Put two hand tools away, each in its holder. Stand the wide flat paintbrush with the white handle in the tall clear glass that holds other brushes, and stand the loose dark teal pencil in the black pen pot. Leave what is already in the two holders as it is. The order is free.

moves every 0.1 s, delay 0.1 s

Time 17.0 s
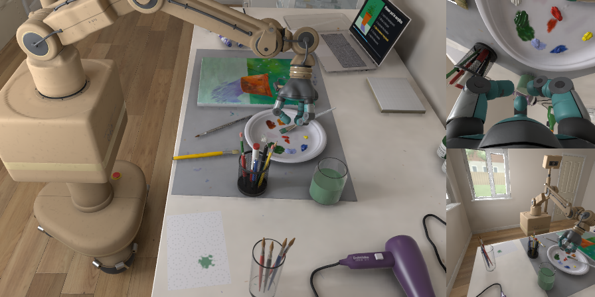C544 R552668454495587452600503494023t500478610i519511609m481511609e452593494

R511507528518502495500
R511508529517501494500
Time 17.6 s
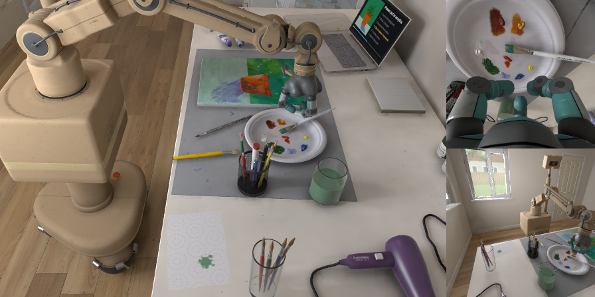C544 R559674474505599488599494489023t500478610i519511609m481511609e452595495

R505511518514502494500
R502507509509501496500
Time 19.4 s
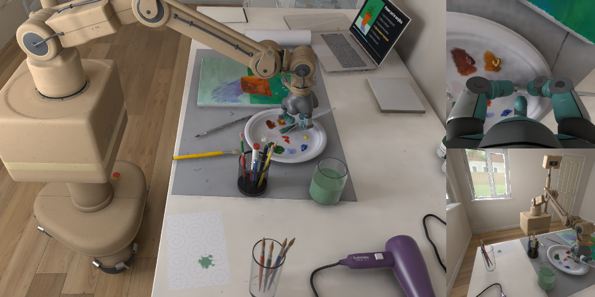C544 R562692480512599505598489485023t500478610i519511609m481511609e455602493

R500502500t500505500
Rt500505500i494497502m506497502
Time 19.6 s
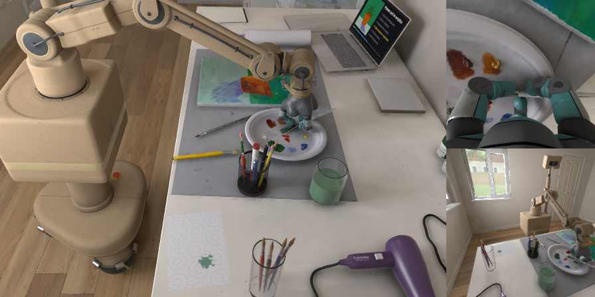C544 R562692480512599505598489485017t500481610i517510612m483510612e455603493

Rt500505499i495497499m503498499
R499499500500501500500t500506500m500500499
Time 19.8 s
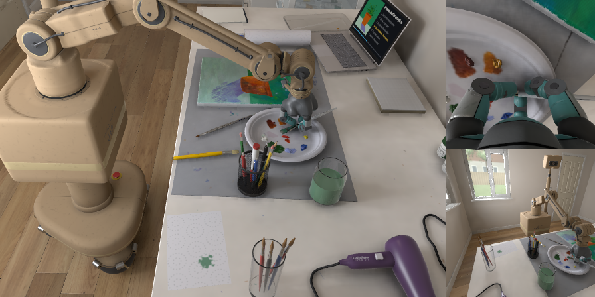C544 R562692480512599505598489485014t500483610i515509613m484509613e455603493

Rt500506500i496498498
R500500500t500505499i496498497
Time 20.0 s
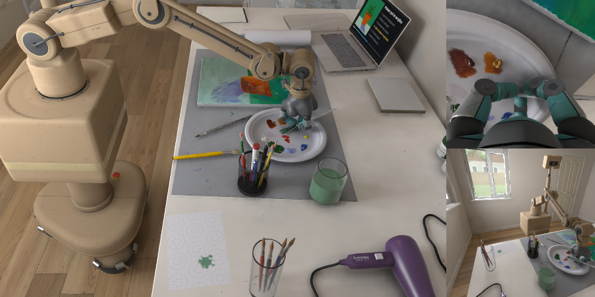C544 R562692480512599504598489484011t500487610i513508612m483510613e455603493

Rt500505498i496498497
R500500500500499500500t500504498i496498498
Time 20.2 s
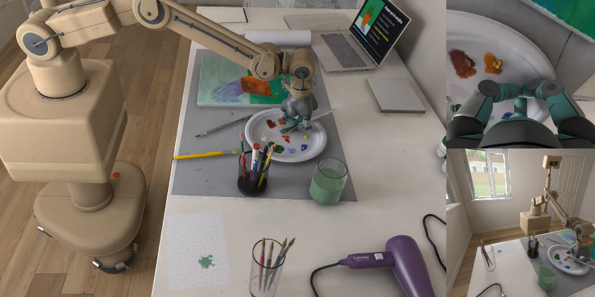C544 R562692480512599504598489484008t500489610i511507611m482510613e455603493

Ri496498498
hold
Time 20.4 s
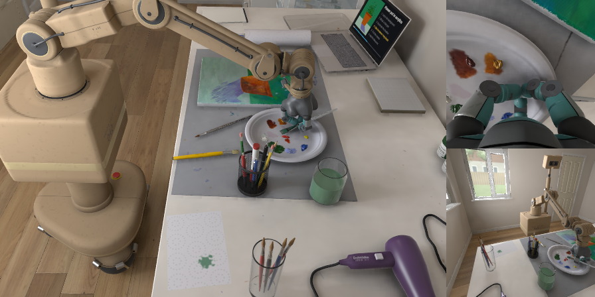C544 R562692480512599504598489484007t500491609i510506611m482510613e455603493

Rt500500499i498499498m503498498
Rt500502498i497498497m505497496
Rt500504497i495497495m507496495
Rt500505496i494497494m509495493
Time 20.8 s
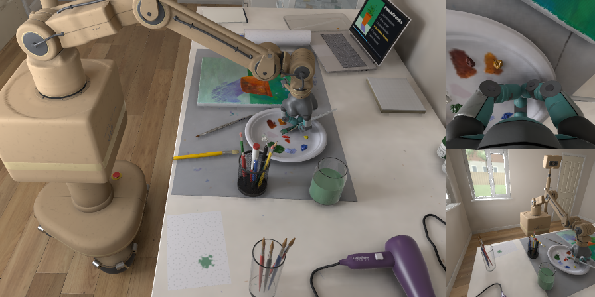C544 R562692480512599504598489485007t500491609i510506611m482510613e455603493

hold
hold
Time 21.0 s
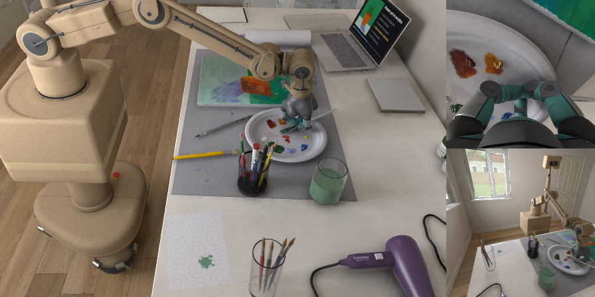C544 R562692480512599504598489485005t500492608i509505610m483510613e455603493

Rm508495494
hold
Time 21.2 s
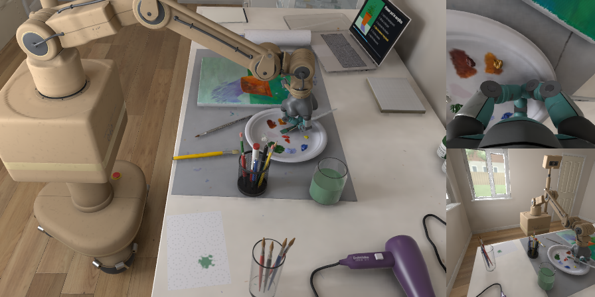C544 R562692480512599504598489485005t500492608i509505610m483510613e455603493

hold
R497493495500501500500
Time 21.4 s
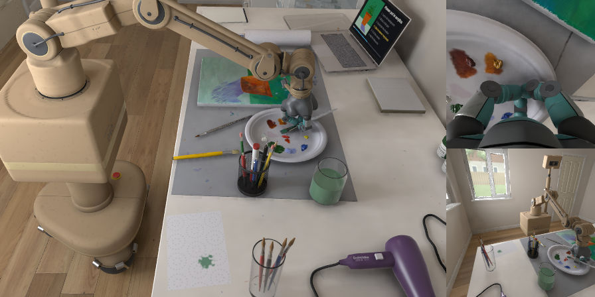C544 R562692480512599504598489485005t500492608i509505610m483510613e455603493

R495485489
R491479481497500500500
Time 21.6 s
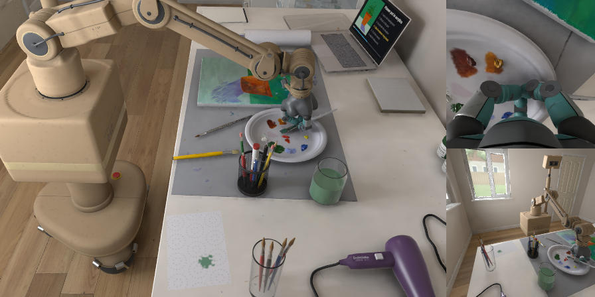C544 R561690478512599504598489484004t500492608i509505610m484509613e454600492

R488476475493498500500
R486474470489494500500
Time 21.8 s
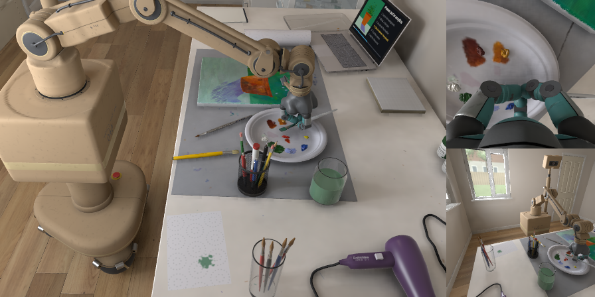C544 R559686474512599501598489485004t500492608i509505610m484509613e452595491

R486473467486491500500
R485473465484491501500
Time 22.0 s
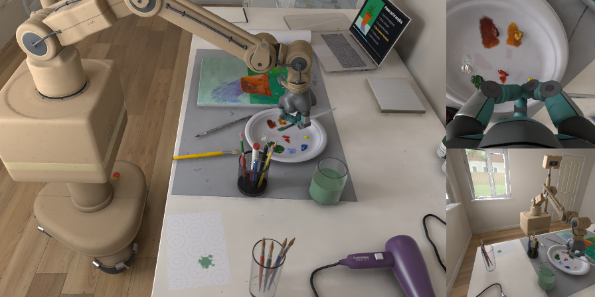C544 R556680467512599493599488491004t500492608i509505610m484509613e449589490

R484473464484491502500
R484473463484491503500
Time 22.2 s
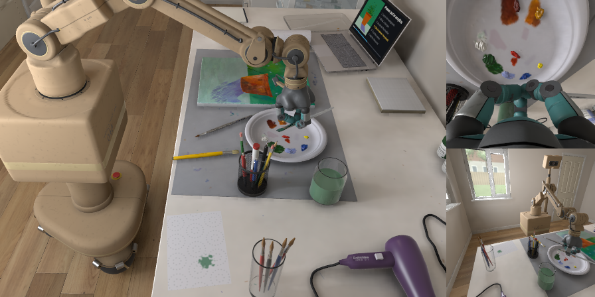C544 R553675461512598485599488498004t500492608i509505610m484509613e448587490

R483472461484491504500
R483471460483492504500
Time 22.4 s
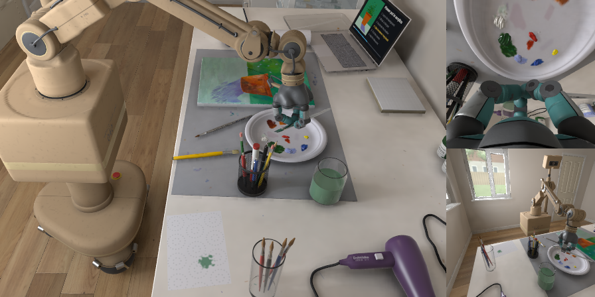C544 R549668451511595472599491508004t500492608i509505610m484509613e443580489

R483471459483492504500
R483472459483492505500
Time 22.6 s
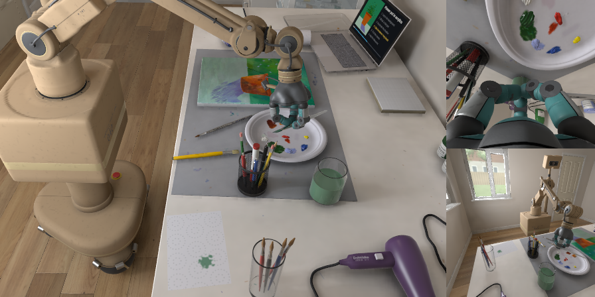C544 R546663444511593464599494513004t500492608i509505610m484509613e442578488

R483472458483493505500
R484472458484494506500
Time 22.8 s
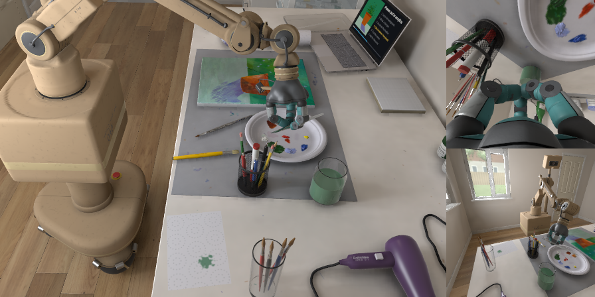C544 R541656433510586451598501521004t500492608i509505610m484509613e437574486

R484472458484494506500
R484472457484494506500
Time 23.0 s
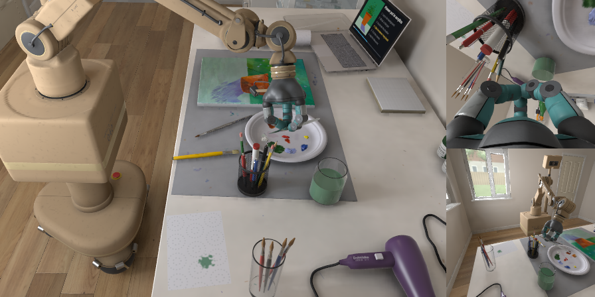C544 R538650423508581442596508525004t500492608i509505610m484509613e435572485

R483472457484494507500
R483472457484495508500
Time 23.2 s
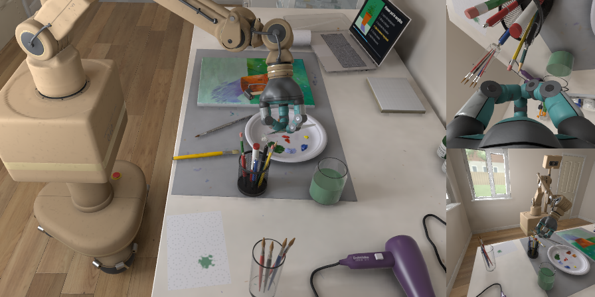C544 R535645416508576435595514528004t500492608i509505610m484509613e434571484

R485473457484496508500
R485473457484496508500
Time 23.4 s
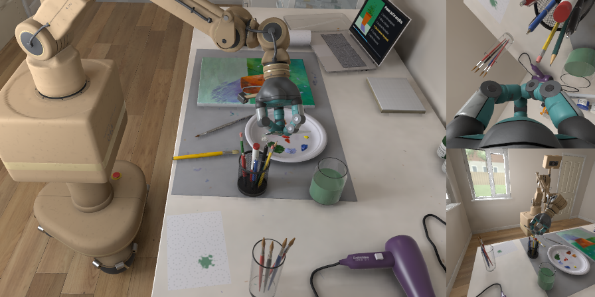C544 R531637405506566425592525529004t500492608i509505610m484509613e431569482

R485473457484496508500
R484472456484496509500
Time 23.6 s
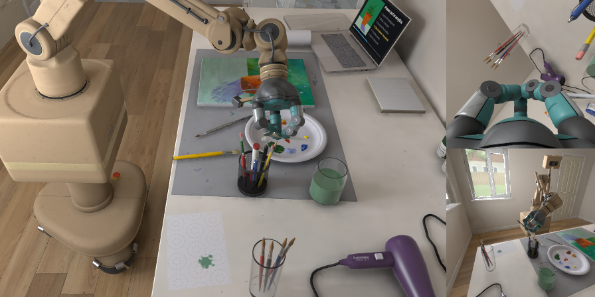C544 R527632395505557418590534529004t500492608i509505610m484509613e430568479

R485473456485496510500
R485474456485497510500
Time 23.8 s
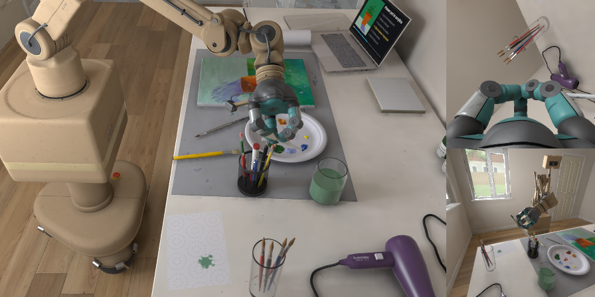C544 R524625386504548412586543527004t500492608i509505610m484509613e429568477

R485474456485497510500
R486474456485497510500
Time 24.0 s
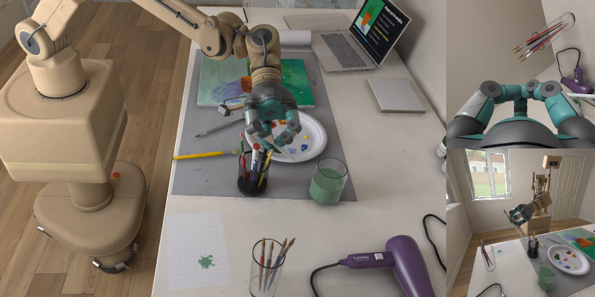C544 R522621378503541409583550525004t500492608i509505610m484509613e428569475

R486474456485497510500
R486475456485497511500
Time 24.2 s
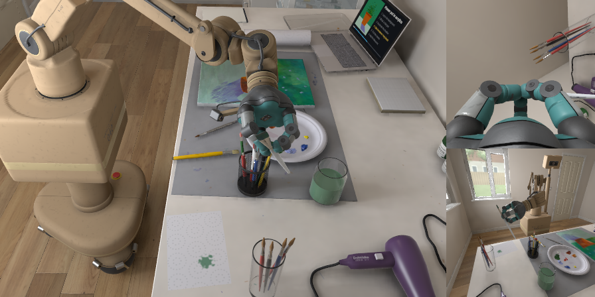C544 R518615369502531405578559521004t500492608i509505610m484509613e428569472

R487476457485497511500
R488479459485496511500
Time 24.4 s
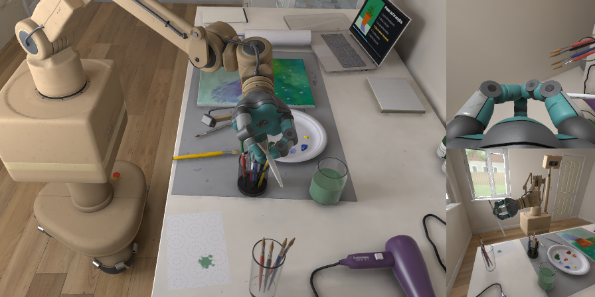C544 R515608357502519402571569515004t500492608i509505610m484509613e426572467

R489482463486496511500
R492488470488496511500
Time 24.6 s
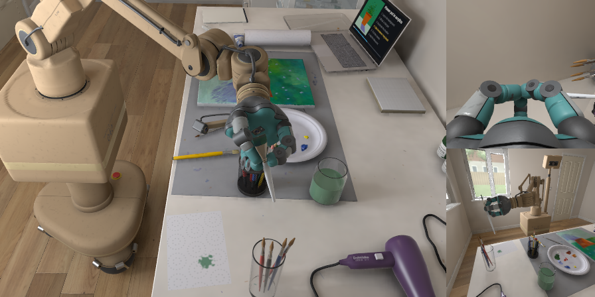C544 R512604348504508400564576509004t500492608i509505610m484509613e426573464

R495495478491496509500
R497499488495497505500
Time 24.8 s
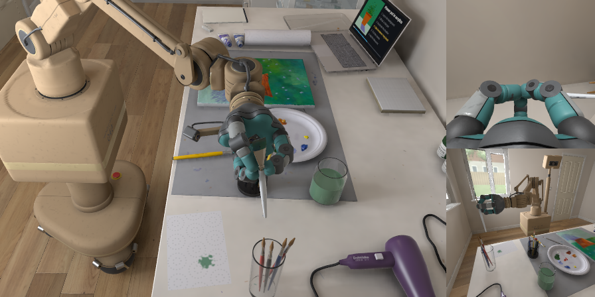C544 R511602342506501400558582505004t500492608i509505610m484509613e425575461

hold
hold
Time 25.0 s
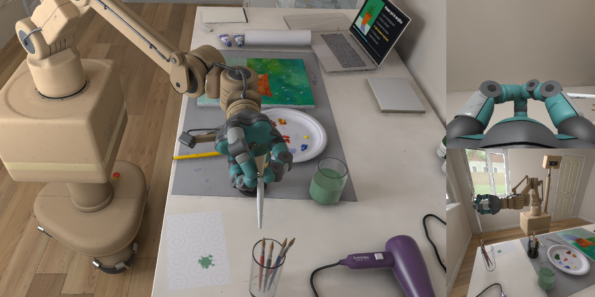C544 R510602340508499400555583503004t500492608i509505610m484509613e425575460

hold
R500499500
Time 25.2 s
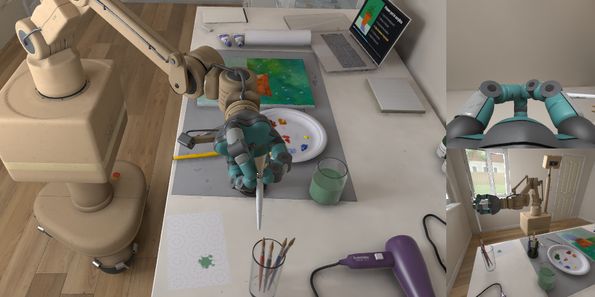C544 R510602340508498400555583503004t500492608i509505610m484509613e425575460

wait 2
R500498500
hold
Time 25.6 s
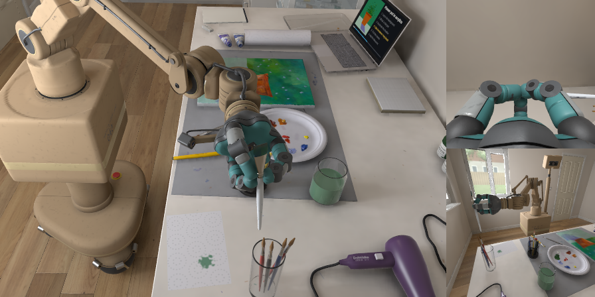C544 R510601340508498400555583503004t500492608i509505610m484509613e425575460

hold
hold
R500511502502498500500
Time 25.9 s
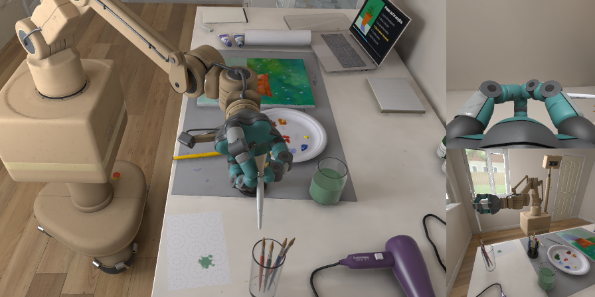C544 R510601340508498400555583503004t500492608i509505610m484509613e425575461

R501522503504496500500
R502528503504497500500
